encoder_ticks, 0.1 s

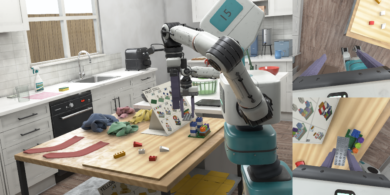R joints 87 100 -77 117 -85 100 -67, 302 -484 135, 0 0 -100, -99 12 0, 47. L joints 154 40 -112 104 141 -101 60, 325 181 371, 0 0 -100, 0 -100 0, 128. Torso joints 373. Base. Camera 259 1450 657, 14 -97 -20, -99 -12 -8
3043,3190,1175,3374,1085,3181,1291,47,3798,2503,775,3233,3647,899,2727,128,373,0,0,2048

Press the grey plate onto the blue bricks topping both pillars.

3043,3191,1175,3374,1085,3181,1291,36,3797,2502,775,3233,3647,899,2726,128,373,0,0,2048
